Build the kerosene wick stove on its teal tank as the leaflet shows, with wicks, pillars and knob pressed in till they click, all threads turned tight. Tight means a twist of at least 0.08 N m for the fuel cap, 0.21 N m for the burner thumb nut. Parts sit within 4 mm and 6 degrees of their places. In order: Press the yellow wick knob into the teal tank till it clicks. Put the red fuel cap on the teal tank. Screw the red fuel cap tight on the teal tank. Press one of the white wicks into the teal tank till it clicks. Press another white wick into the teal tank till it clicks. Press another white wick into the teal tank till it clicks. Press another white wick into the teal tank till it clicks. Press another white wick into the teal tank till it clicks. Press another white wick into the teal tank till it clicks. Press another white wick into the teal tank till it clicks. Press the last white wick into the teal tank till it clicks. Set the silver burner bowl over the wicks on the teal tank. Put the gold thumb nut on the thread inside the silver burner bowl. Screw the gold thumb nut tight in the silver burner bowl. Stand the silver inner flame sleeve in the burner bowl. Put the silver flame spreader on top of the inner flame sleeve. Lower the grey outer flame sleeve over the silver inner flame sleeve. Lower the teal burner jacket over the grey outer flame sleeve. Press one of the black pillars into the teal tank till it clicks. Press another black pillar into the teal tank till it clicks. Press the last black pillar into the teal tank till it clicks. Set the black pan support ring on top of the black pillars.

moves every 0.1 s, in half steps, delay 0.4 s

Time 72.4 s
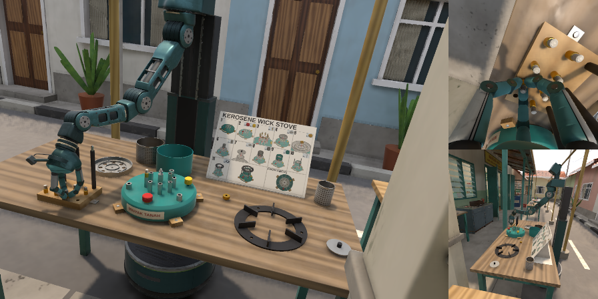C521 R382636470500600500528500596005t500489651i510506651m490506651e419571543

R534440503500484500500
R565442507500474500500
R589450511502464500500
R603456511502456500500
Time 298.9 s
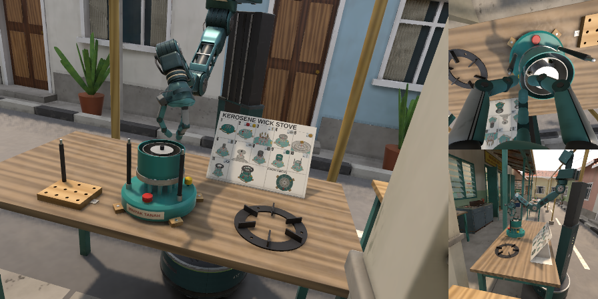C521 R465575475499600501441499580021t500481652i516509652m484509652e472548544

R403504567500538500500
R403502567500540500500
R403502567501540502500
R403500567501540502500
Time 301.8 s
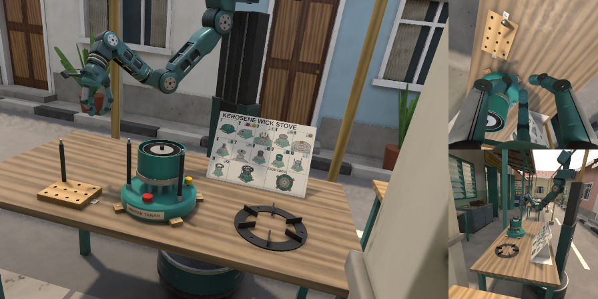C521 R393576508500600500529500596023t500480652i517510652m483510652e441552563

B506500520
R499498504
R498498507
hold
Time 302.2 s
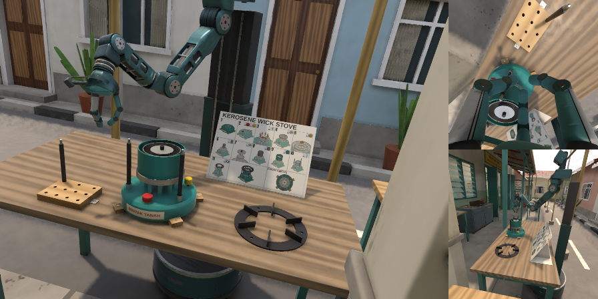C521 R408576484500600500512500599023t500480652i517510652m483510652e447552546

hold
hold
R490504501500502500500
R477506506500506500500
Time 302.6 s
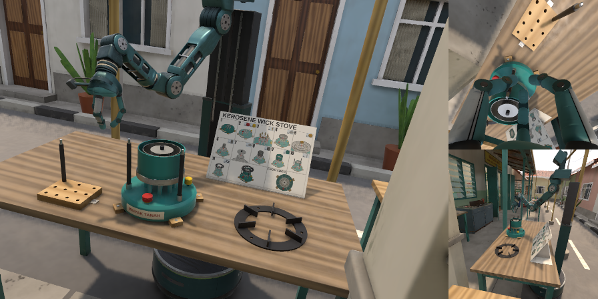C521 R410576483500600500510500600023t500480652i517510652m483510652e449552544

R454512514500512500500
R435518521500518500500
R415524524500522500500
R402528527500526500500
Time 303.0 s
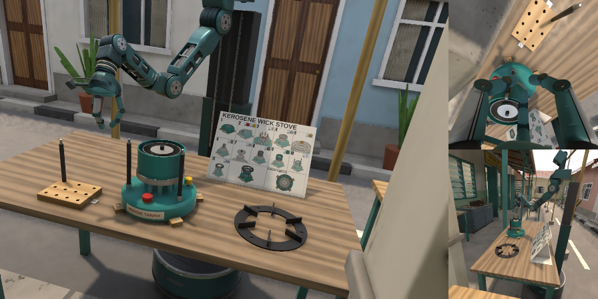C521 R409576483500600500511500599023t500480652i517510652m483510652e448552544

R394530529500528502500
R396530529500528502500
R400530528500526502500
R407534526499524502500
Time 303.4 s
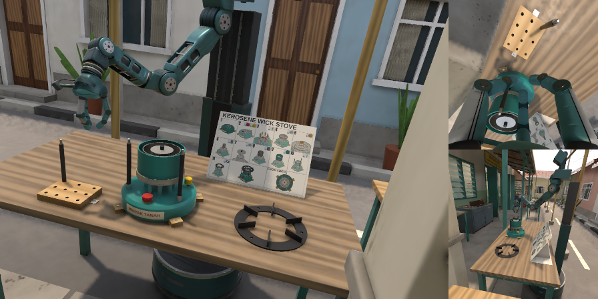C521 R395580487501600500524500597023t500480652i517510652m483510652e443550546

R435548519499518502500
R462562512498510500500
R486568503500504500500
R496562499t500502500i498499500m502499500
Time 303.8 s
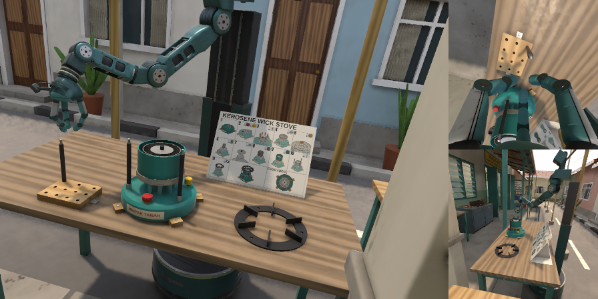C521 R374587493501600501542499591023t500480652i517510652m483510652e434543547

R501548498t500505500i496498500m504498500
R500534500
R500516500t500505500i496498500m504498500
Rt500505500i496498500m504498500
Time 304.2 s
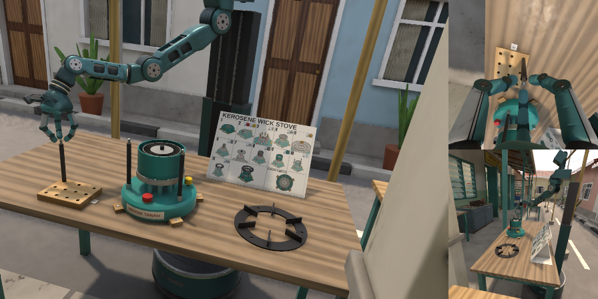C521 R367597495501600500548499588023t500480652i517510652m483510652e429539548

Rt500505500i496498500m504498500
Rt500500499i499499499m501499499
Rt500517490i477487484m523487484
Rt500533475i461477461m539477461
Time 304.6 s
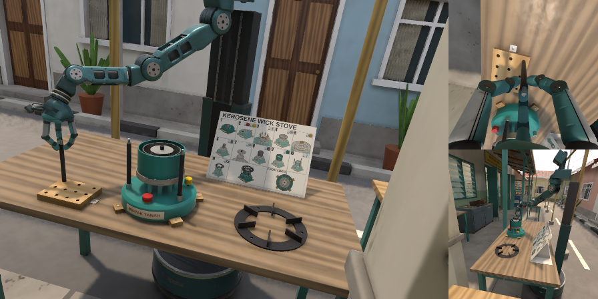C521 R367605495500600500548500588013t500486652i513508653m487508653e428538548

R500500500t500541463i454473442m546474442
Rt500540464i455474443m545474443
R500498500t500539465i455474444m545474444
R500486500
R500472500
R506454500
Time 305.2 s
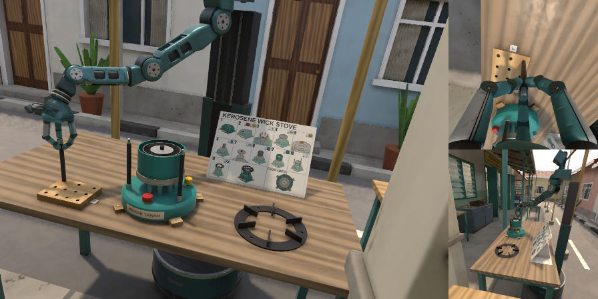C521 R367605495500600500548500588006t500490651i511506651m490506651e428538548

R518442506500498500500
R547448515500496500500
R577462526500494500500
R604476533500492500500
